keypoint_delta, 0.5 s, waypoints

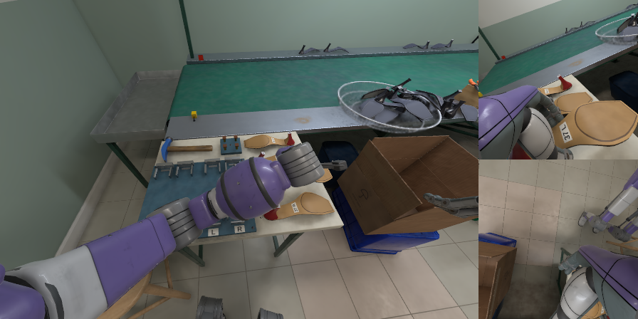R 420 245 167, 27 58 77, -27 81 -52, 96, tips 15 -12 123, 21 106 124, 4 106 125, -13 107 122. L 174 424 305, 26 97 5, 7 3 -100, 43, tips 15 -15 124, 24 -74 125, 6 -73 125, -10 -40 59. Base. Head 10 50. Camera 510, 0 77 64, 100 0 0

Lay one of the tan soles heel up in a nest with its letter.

R490508515561492467499488521 L397487505483500493518501460t501489498i499507499m500505499r500500499 B500500500 E500500
